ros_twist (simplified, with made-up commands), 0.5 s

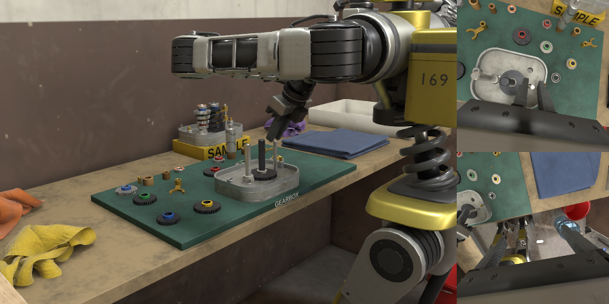R 280 -270 1139, 0 0 -100, 0 -100 0, 110. L 352 11 946, 50 0 -87, 0 -100 0, 19. Base. Camera -356 856 1228, 69 -66 -28, -70 -72 -3

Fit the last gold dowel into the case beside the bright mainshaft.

right_twist: {linear: {x: 0.000, y: 0.000, z: 0.000}, angular: {x: 0.00, y: 0.00, z: 0.00}}
right_gripper: {position: 0.110}
left_twist: {linear: {x: 0.138, y: 0.092, z: 0.020}, angular: {x: 0.00, y: 0.00, z: 0.09}}
left_gripper: {position: 0.030}
cmd_vel: {linear: {x: 0.000, y: 0.000}, angular: {z: 0.000}}
